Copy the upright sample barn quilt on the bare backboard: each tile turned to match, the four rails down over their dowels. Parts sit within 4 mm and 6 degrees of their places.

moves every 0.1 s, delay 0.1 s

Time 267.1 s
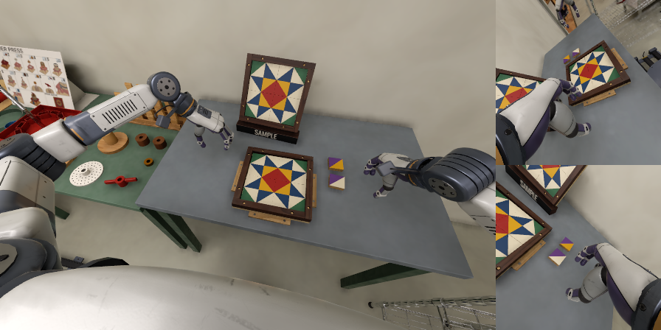C553 R590617323500600500513500599060t515509624i524585625m506585626r490540566l479539560e635583231 L472617359500600500400500502060t515490624i524415626m506416625r490459566l479461559e389575307 E512553

L486500502500495500500
L494500501
L499500500
hold
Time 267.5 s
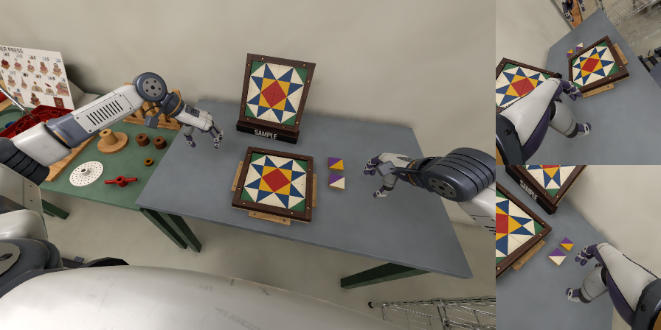C553 R590617323500600500513500599060t515509624i524585625m506585626r490540566l479539560e634584231 L465617360501600500400501495060t515490624i524415626m506416625r490459566l479461559e385574303 E512553

hold
hold
hold
hold
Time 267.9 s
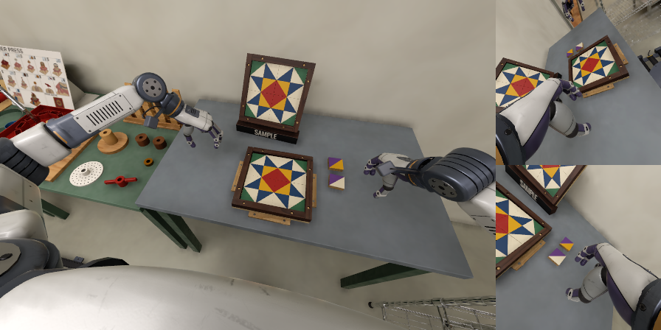C553 R590617323500600500513501599060t515509624i524585625m506585626r490540566l479539560e634584231 L465617360501600500400501495060t515490624i524415626m506416625r490459566l479461559e385574303 E512553

hold
hold
hold
hold
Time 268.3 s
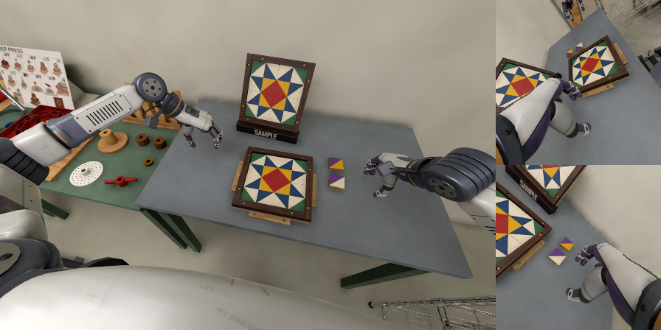C553 R590617323500600500513501599060t515509624i524585625m506585626r490540566l479539560e634584231 L465617360501600500400501495060t515490624i524415626m506416625r490459566l479461559e385574303 E512553

done
